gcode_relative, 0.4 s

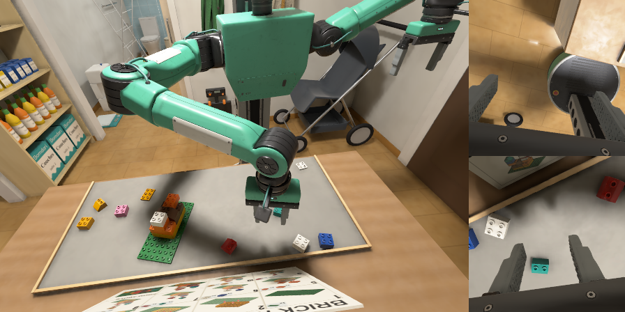R 668 -142 110, 0 1 -100, -31 -95 0, 50. L 398 370 320, 0 0 -100, 0 -100 0, 110. Base. Camera 954 -251 567, -76 9 -65, 17 98 -7

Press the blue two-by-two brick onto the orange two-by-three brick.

T1 G91 G1 X26.5 Y96.8 Z-24.4 A0.2 B0.0 C0.4 S50.3
T2 G91 G1 X0.0 Y0.3 Z-0.1
